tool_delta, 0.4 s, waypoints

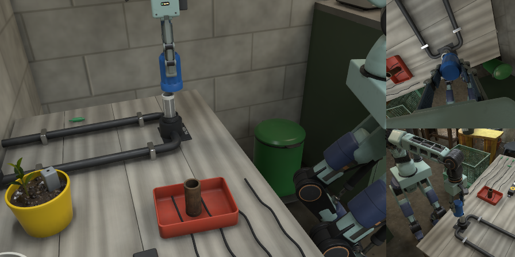R -71 300 828, 1 100 1, -12 -1 99, 51. Base. Camera 497, -2 51 86, 100 5 0

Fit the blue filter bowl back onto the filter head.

R511485497500501500491
